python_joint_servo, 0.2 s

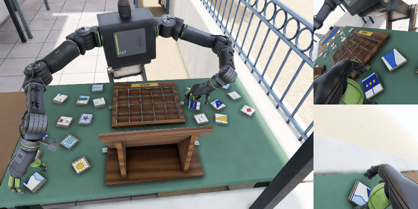R joints 87 46 -85 53 52 -71 61, 652 -536 32, 1 0 -100, 66 -76 1, 79, tips 15 0 124, 24 93 125, 6 94 125, -10 40 66, -22 39 59. L joints 68 56 -65 88 117 -94 -88, 425 218 33, 0 0 -100, 49 87 0, 79, tips 15 0 124, 24 -94 126, 6 -94 125, -10 -40 66, -22 -39 59. Torso joints 339. Base. Camera 1139 -234 793, -68 22 -70, 29 96 3
right.servo_j([1.521, 0.800, -1.482, 0.924, 0.908, -1.242, 1.067])
right.gripper.move(0.079)
right.move_thumb(0.015, 0.000, 0.124)
right.move_index(0.024, 0.093, 0.125)
right.move_middle(0.006, 0.094, 0.125)
right.move_ring(-0.010, 0.040, 0.066)
right.move_little(-0.022, 0.039, 0.059)
left.servo_j([1.180, 0.981, -1.126, 1.538, 2.038, -1.641, -1.537])
left.gripper.move(0.079)
left.move_thumb(0.015, 0.000, 0.124)
left.move_index(0.024, -0.094, 0.126)
left.move_middle(0.006, -0.094, 0.125)
left.move_ring(-0.010, -0.040, 0.066)
left.move_little(-0.022, -0.039, 0.059)
torso.move(0.339)
base.move(0.000, 0.000, 0.000)

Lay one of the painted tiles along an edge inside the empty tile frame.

right.servo_j([1.501, 0.828, -1.480, 0.954, 0.901, -1.233, 1.080])
right.move_index(0.024, 0.094, 0.125)
right.move_little(-0.021, 0.039, 0.059)
left.servo_j([1.178, 0.981, -1.126, 1.536, 2.038, -1.641, -1.539])
left.move_index(0.023, -0.094, 0.125)
